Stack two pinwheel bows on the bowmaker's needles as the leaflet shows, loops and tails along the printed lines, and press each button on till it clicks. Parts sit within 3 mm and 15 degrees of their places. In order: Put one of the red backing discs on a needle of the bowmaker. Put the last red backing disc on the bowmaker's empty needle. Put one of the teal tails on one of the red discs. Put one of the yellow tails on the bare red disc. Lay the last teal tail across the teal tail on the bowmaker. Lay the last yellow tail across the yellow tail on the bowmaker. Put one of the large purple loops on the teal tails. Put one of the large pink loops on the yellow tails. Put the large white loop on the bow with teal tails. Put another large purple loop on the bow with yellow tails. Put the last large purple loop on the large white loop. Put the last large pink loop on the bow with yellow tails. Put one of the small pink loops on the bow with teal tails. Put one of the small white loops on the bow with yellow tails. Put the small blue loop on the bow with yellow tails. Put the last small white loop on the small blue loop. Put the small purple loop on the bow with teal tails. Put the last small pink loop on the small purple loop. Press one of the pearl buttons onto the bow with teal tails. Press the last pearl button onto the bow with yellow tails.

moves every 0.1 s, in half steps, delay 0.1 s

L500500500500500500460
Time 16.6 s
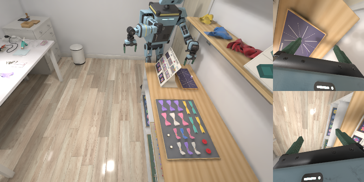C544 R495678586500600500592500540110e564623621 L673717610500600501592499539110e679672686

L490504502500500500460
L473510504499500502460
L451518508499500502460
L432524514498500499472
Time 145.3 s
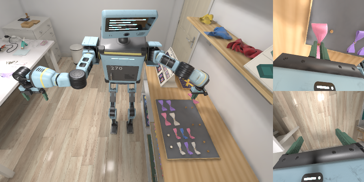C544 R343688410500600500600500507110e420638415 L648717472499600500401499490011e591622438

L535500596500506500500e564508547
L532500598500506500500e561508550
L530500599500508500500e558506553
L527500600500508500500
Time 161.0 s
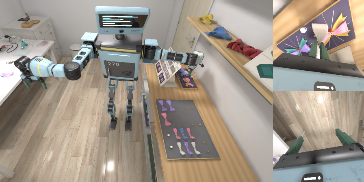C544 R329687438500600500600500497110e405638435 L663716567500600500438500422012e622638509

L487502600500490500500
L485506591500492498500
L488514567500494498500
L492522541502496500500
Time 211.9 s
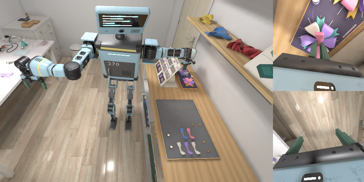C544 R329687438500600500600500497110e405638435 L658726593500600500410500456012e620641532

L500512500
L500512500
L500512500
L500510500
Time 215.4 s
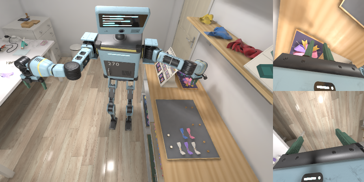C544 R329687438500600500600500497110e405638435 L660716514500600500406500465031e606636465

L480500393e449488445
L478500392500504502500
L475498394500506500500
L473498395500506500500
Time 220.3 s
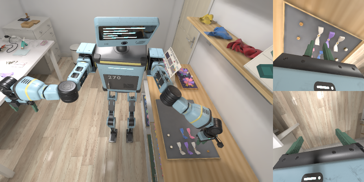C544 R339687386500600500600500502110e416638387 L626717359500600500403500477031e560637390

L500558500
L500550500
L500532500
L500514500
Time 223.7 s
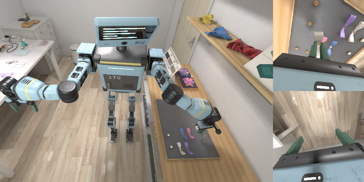C544 R339687386500600500600500502110e416638387 L635717386500600500404500474012e564632391

L530500606e540492511
L531500604500496500500e544492512
L528502606e548496516
L526500605500496500500e551498519
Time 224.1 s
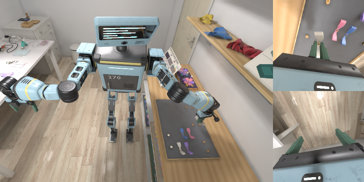C544 R339688386500600500600500502110e416638387 L641717410500600500404500471012e574631394

L526498605500496500500e556498524
L524500607502496501500e557504526
L524498607502496501500e562504532
L524500607500496500500
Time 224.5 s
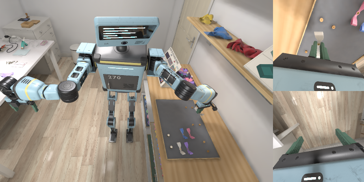C544 R339687386500600500600500502110e416638387 L646716430500600500405500469012e583631398

L522500606500496500500
L520500607500494500500
L520500607
L520500607501496498500e563506555
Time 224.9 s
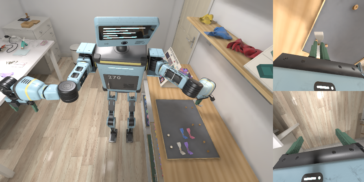C544 R339687386500600500600500502110e416638387 L651716457500600500406500465012e600633409

L518500607502496499500
L516500606500496500500
L515498608500496500500
L515500608500496500500
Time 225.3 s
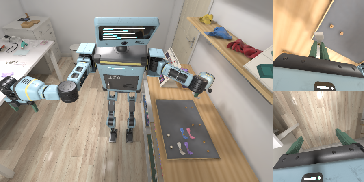C544 R339687386500600500600500502110e416638387 L655716477500600500407500463012e610635419

L513500608500496500500
L513500608500496500500
L513498610501496498500
L511500609501496498500
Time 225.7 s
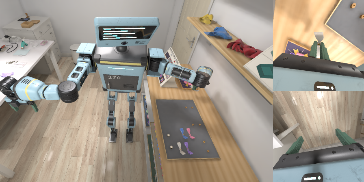C544 R339687386500600500600500502110e416638387 L658716504499600500409500460012e623638442

L509500608
L509500608500496500500
L507500608
L507502602501496498500
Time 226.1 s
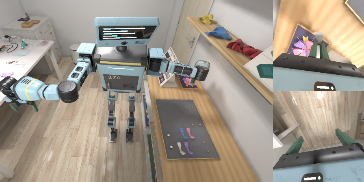C544 R339687386500600500600500502110e416638387 L660716525499600500409500458012e628639458

L506504591
L504512568
L503522542
L501524519
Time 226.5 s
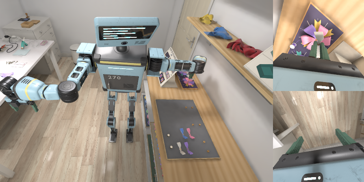C544 R339687386500600500600500502110e416638387 L660718544500600500410500456012e629639478

L501520504
L500512500
hold
hold
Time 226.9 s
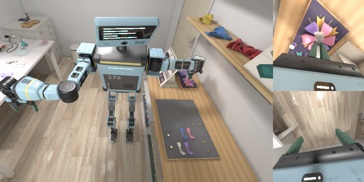C544 R339687386500600500600500502110e416638387 L661722547500600500410500456012e628639482

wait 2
L501502498
L501506498
L501510498
L500512500
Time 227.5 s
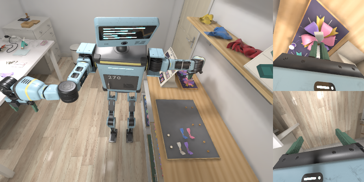C544 R339687386500600500600500502110e416638387 L661723547500600500410500456012e628639482

L500512500
L500512500
L500510500
L500510500
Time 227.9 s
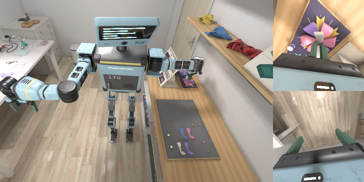C544 R339687386500600500600500502110e416638387 L661726547500600500410500456012e628640484

L500512500
L500512500
L500512500
L500510500
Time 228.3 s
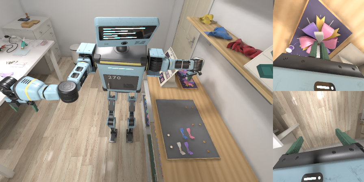C544 R339687386500600500600500502110e416638387 L661728547500600500410500456012e628640485

L500506500
hold
hold
L500502500500498500510
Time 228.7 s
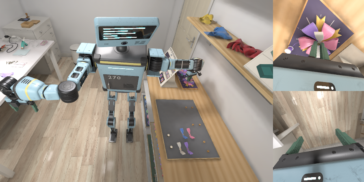C544 R339687386500600500600500502110e416638387 L661729547500600500410500456012e628640485

L500502500500498500505
L500500500500500500500
hold
hold
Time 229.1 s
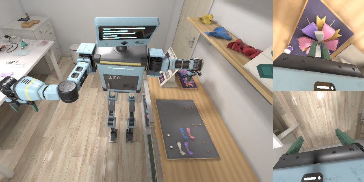C544 R339687386500600500600500502110e416638387 L661729547500600500411500455017e628640485

hold
hold
L500482500
L501462496500500500514
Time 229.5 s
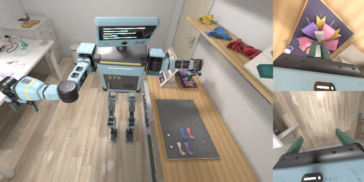C544 R339687386500600500600500502110e416638387 L660729547500600500411500455017e628640485

L500452485
L499452468
L497464439499502502500
L494478411499504502500
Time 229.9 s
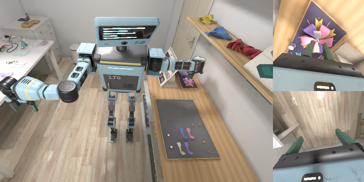C544 R339687386500600500600500502110e416638387 L661719542500600501410500456031e629639473

L491490398500504500500
L491498393500504500500
L489500393
L487500392499504502500
